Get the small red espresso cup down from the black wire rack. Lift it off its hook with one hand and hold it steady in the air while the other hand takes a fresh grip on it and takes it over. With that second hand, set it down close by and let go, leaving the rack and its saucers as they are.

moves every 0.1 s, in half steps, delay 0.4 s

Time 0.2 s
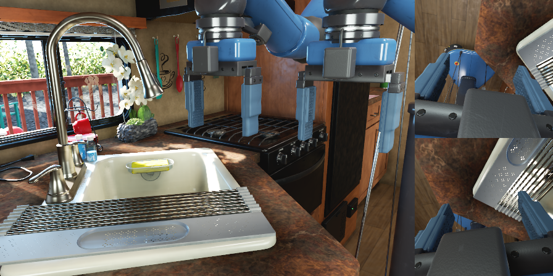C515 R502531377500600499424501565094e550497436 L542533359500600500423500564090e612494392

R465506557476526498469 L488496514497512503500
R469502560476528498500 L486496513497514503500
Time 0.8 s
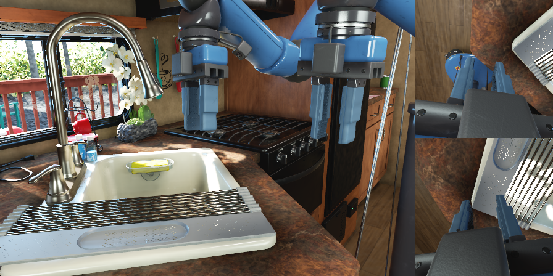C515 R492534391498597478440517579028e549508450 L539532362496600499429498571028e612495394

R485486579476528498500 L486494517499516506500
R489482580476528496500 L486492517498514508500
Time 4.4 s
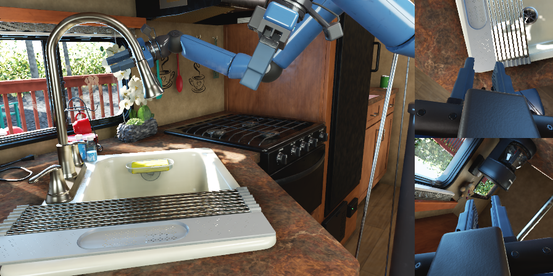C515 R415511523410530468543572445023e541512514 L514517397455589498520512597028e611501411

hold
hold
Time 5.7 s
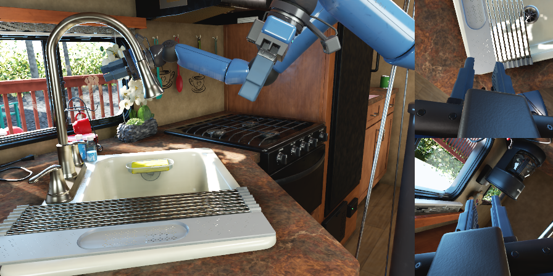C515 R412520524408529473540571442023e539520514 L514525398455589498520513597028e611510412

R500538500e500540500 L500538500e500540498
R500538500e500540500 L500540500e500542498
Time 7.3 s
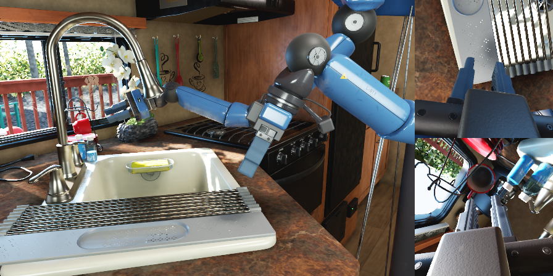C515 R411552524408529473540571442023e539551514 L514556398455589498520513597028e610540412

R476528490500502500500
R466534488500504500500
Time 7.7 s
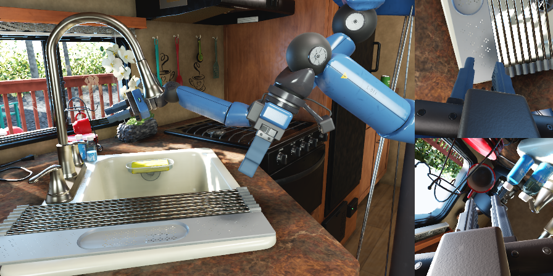C515 R412552524408529473540571442023e539551514 L514556398455589498520513597028e610540412

R469522490
R471514493
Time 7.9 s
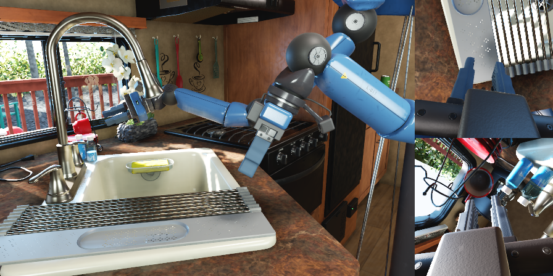C515 R408556522408529473539571441023e536549513 L514556398455589498520513597028e610540412

R473508493
R475506492
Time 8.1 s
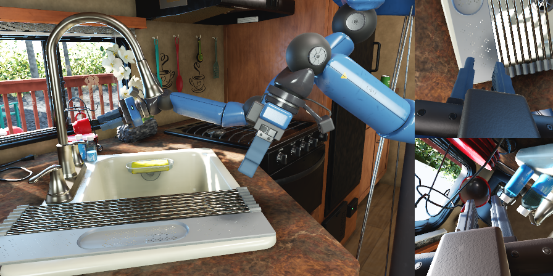C515 R404560521408529475539571441023e534546512 L514556398455589498520513597028e610540412

R479506493
R488504497
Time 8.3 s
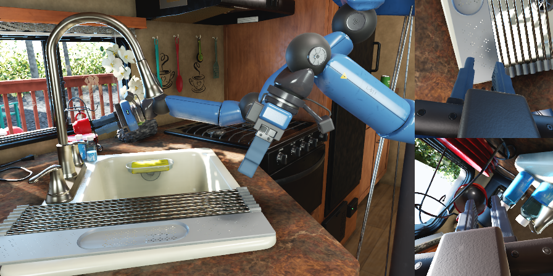C515 R400562520408529475538571441023e530542513 L514556398455589498520513597028e610540412

hold
R500498500
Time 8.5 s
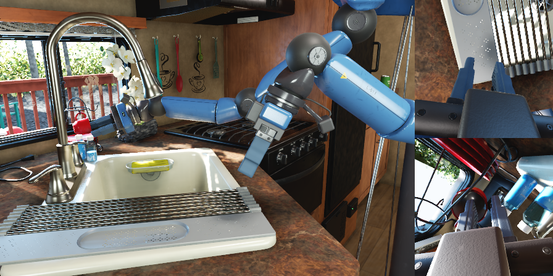C515 R397563519408529475538571441023e527539513 L514556398455589498520513597028e610540412

hold
R500498500500500500477
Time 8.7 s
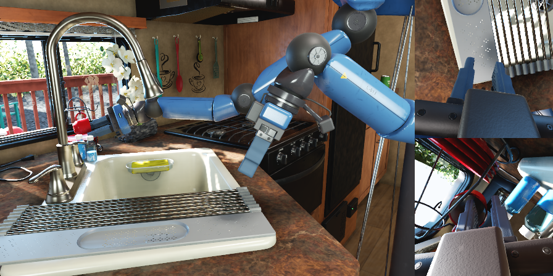C515 R395564518408529475538571442023e526537513 L514556398455589498520513597028e610540412

hold
hold
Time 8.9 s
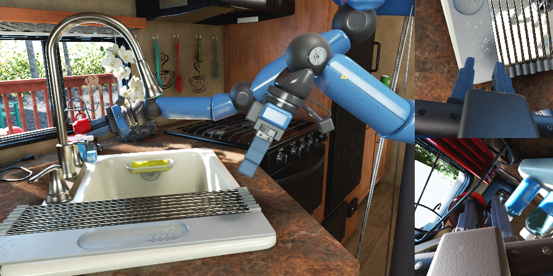C515 R395564518408529475538571441023e525536513 L514556398455589498520513597028e610540412

hold
hold
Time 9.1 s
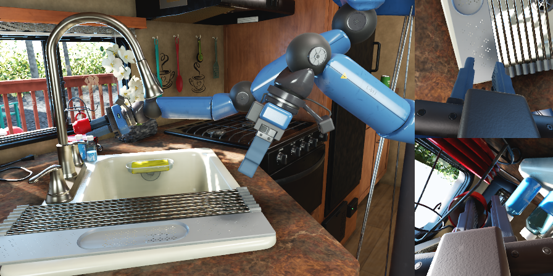C515 R395564518408529475538571441023e525536513 L514556398455589498520513597028e610540412

hold
hold
hold
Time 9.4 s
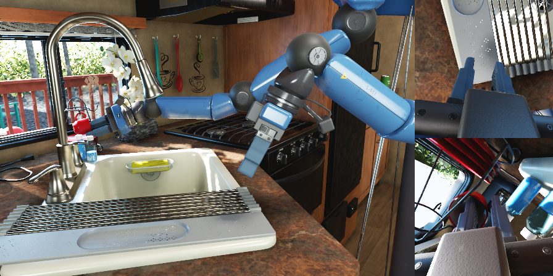C515 R395564518408529475538571441017e525536513 L514556398455589498520513597028e610540412

hold
hold
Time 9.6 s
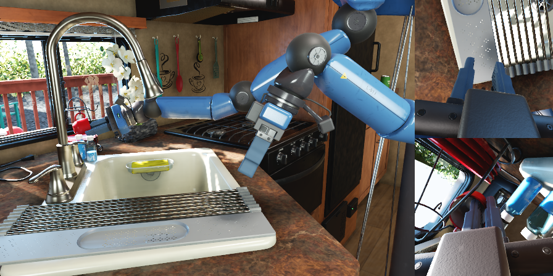C515 R395563519408529475538571441008e525536513 L514556398455589498520513597028e610540412

hold
R502502499
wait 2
R500502498
R500500498499500498500
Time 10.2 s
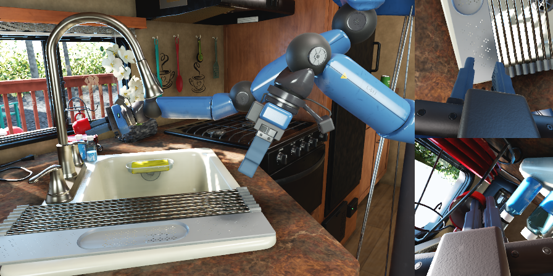C515 R395563519408529475538571441008e526536513 L514556398455589498520513597028e610540412

R505494495489500493500
R511486490480500489500
R513480489474500488500
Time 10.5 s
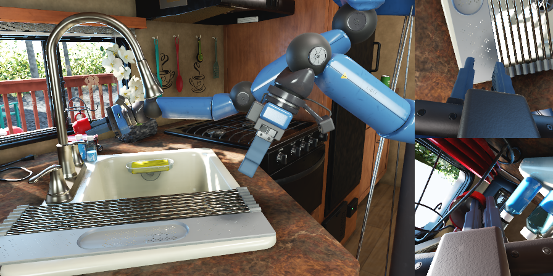C515 R395563519408529475538571441008e526536513 L514556398455589498520513597028e610540412

R514480487472500487500 L502498499
R512482484475500486500
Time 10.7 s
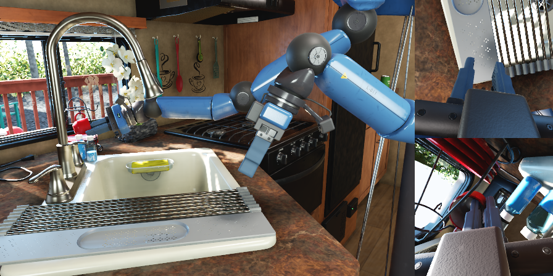C515 R395563518408530474540568438008e526537513 L514556398455589498520513597028e610540412

R510480484475500486500
R511480482474498488500
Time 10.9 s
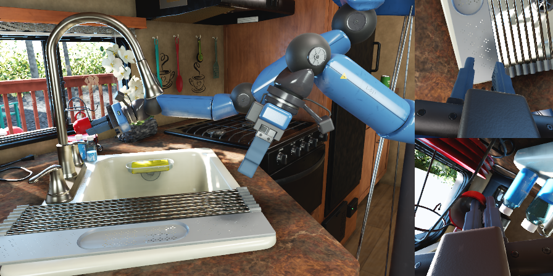C515 R396561517410532471543560432008e527538513 L514557398455589498520513597028e610540412

R511480482476498488500
R511480482482500491500
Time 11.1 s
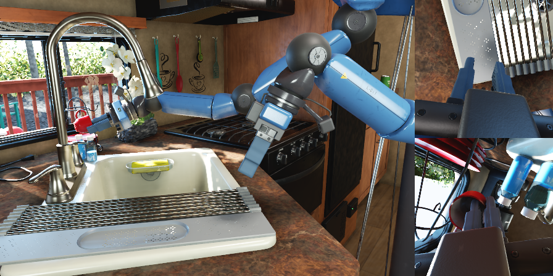C515 R398560515411533469545552428008e527538513 L514556398455589498520513597028e611540412

R513482479487500493500
R517482471493500496500
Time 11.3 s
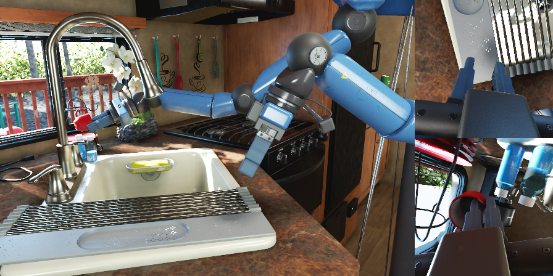C515 R399558513413535465548542423008e527538513 L514556398455589498520513597028e611540412

R515480471
R511490480
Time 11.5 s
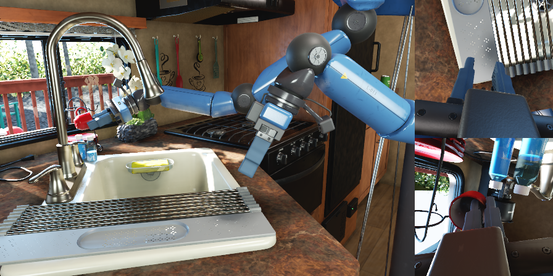C515 R400555511415536461550532420008e527538513 L514556398455589498520513597028e611540412

hold
hold
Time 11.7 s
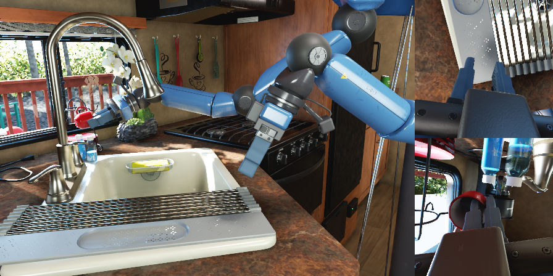C515 R401554509416536460551529419008e528539512 L514556398455589498520513597028e611540412

hold
hold
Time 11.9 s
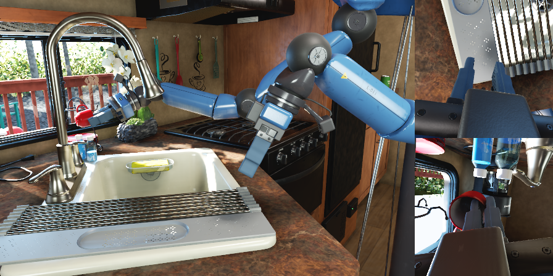C515 R403552505416536460550528419008e529542510 L514556398455589498520513597028e611540412

hold
R500496502
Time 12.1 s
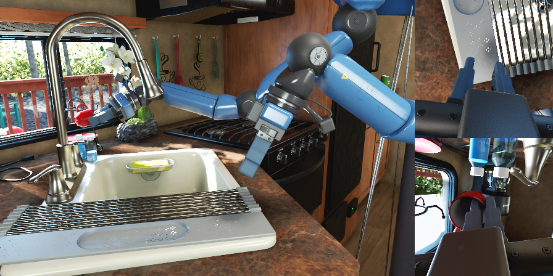C515 R403552505416536460551528419008e530542510 L514556398455589498520513597028e611540412

hold
hold
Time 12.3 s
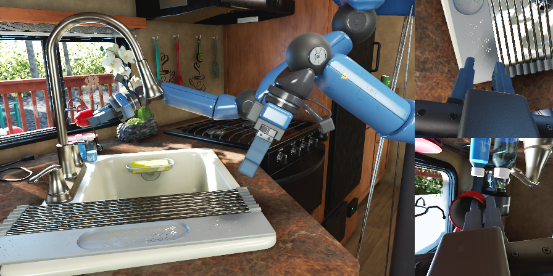C515 R403552506416536460551528419008e530542510 L514556398455589498520513597028e611540412

hold
R508492492503496503500 L497498505500504502500
R519484482509490504500 L493496511500510502500
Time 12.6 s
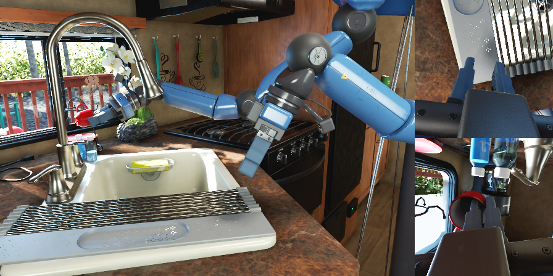C515 R403552506416536460551529419008e529542510 L514556398455589498520513597028e611540412

R529476472517484506500 L492496515498514501500
R537472468520478509500 L489494518497516503500
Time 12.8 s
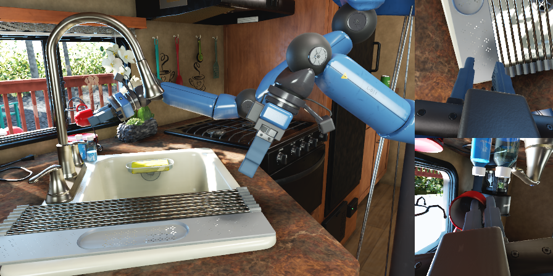C515 R403552506416536460551529419008e529542510 L514556398455589498520513597028e611540412

R543474467522478510500 L486494523497518505500
R549478469524478510500 L484492525497520505500
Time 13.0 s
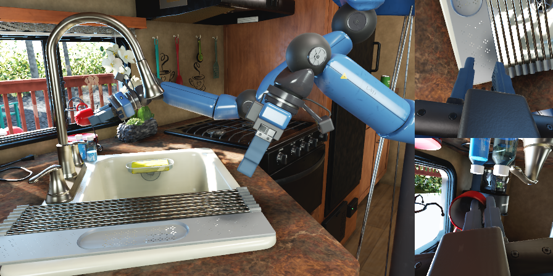C515 R404551505416536459552531420008e530542510 L513556398454589499523513597028e611540412

R554482472524478510500 L483490527497522505500
R557484477527478509500 L483490527497522505500
